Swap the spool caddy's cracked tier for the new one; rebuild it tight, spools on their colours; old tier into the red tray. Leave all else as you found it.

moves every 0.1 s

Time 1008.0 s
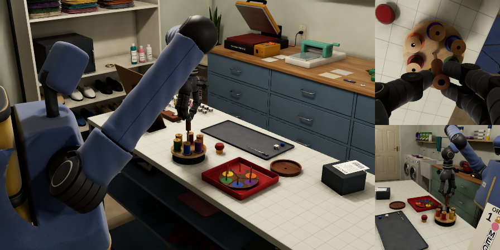C523 R504674700494600494440492421008t500484675i515515677m485515677e511567594

R498505500
R499503500m500492497
hold
hold
hold
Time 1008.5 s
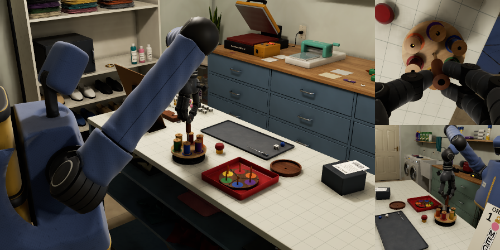C523 R504676700494600494440492421008t500484675i515515677m485515677e512568595

R498509500
R499520500
R499527500
R499528501
R498526500
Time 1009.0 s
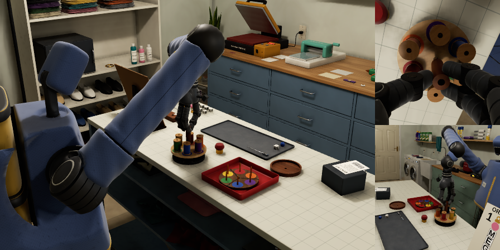C523 R504688700494600494440492421008t500484675i515515677m485515677e516574597

R498522500
R499516500e506509504
R499512500t500506498i500495499m500494498e504507503
R498506500t500502499i500498499m500498499e503505502
Rt500499500i500501500m500501500e502503502
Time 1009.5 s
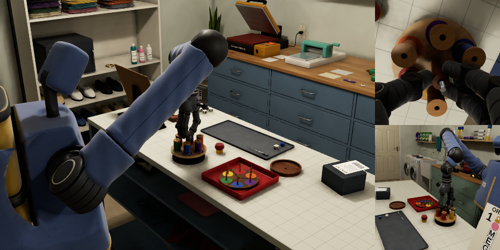C523 R504695700494600494440492421009t500483676i515516677m485516677e519578598

Rt500498500i500502500m500502500
Rt500497500i500504500m500503500
Rt500496500i500504500m500504500
Rt500492500i500508500m500508500
Rt500493501m500508501
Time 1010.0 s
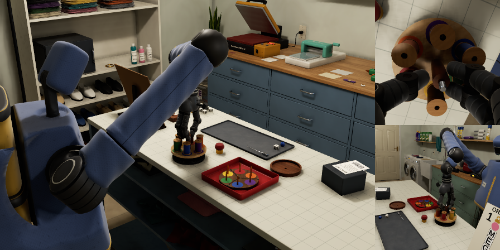C523 R504695700494600494440492421024t500476676i515523677m485522677e519578598

Rt500495501i500505501
Rt500497501
Rm500501500
Rt500499500i500501500
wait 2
R499485500
R500470500t500499500i500501500m500501500
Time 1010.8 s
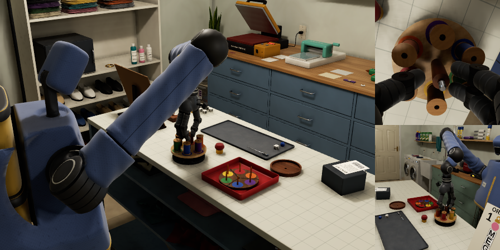C523 R504693700494600494440492421031t500472677i515527678m485526678e519577598

R501466500
R505474498500499500500t500496500i500504500m500504500
R517488494500497500500t500496500i500504500m500504500
R528499491500496500500
R536505488501494500500t500493500i500507500m500507500e507501489
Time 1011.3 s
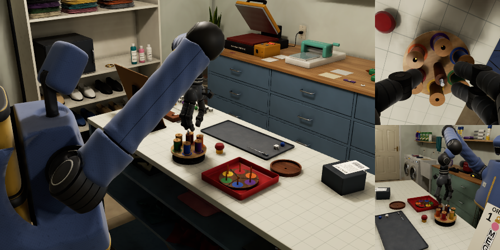C523 R511683698494600494443492418040t500468677i515531678m485530678e517572593

R540507486501493499500t500496500i500504500m500504500e508501487
R542507484501493499500t500490500i500510500m500510500e509502488
R542507485501494499500t500497500i500503500m500504500
R542507485501493499500t500490500i500510500m500510500
R541507486501493499500t500497500i500504500m500504500
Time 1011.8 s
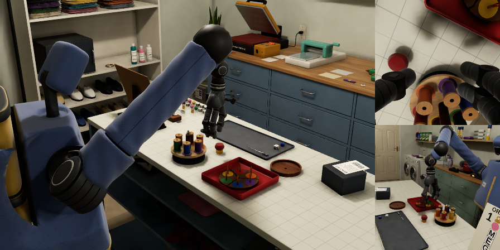C523 R534688690495600496454494411058t500459677i515540678m485540678e522573586

R542507486501493499500t500489500i500511500m500511500
R542507486501493498500t500497500i500503500m500503500
R541508485501493498500t500490500i500510500m500510500
R541507485501494499500t500496500i500504500m500504500
R541507486501493499500t500489500i500511500m500511500
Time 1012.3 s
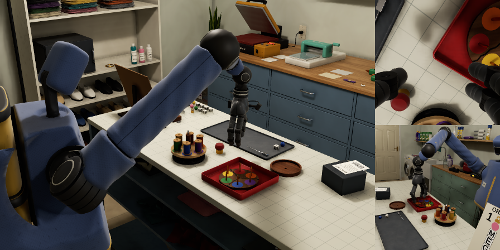C523 R558692682497600497466496406081t500447677i515551678m485551678e527575580

R541507486501493499500t500496500i500504500m500504500e505506499
R541507486500493498500t500490500i500510500m500510500e510512498
R542506486501493498500t500496500i500504500m500504500e518520495
R542507486501493499500t500489500i500512500m500511500e522526493
R542508485501494499500t500497500i500504500m500504500e518523496
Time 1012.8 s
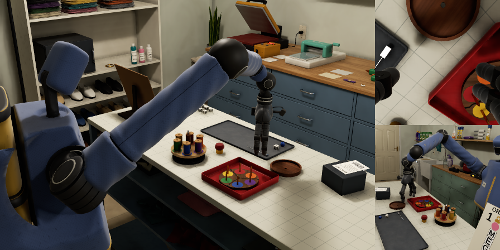C523 R581696674498600499479498402102t500437677i515562679m485561679e534583577

R541507486501494499500t500490499i500510499m500510499e513519500
R539506486501493499500t500497499i500502499m500503499e514521500
R535505487500494498500t500490500i500510500m500510500e513521501
R528505490500495498500t500487500i500513500m500513500e508515503
R515502495i500512500
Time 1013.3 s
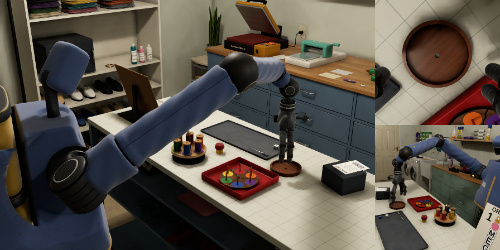C523 R602701667499600500490500401130t500423677i515575678m485575679e540591576

hold
R499498501t500498500
hold
R499501501
R499509501
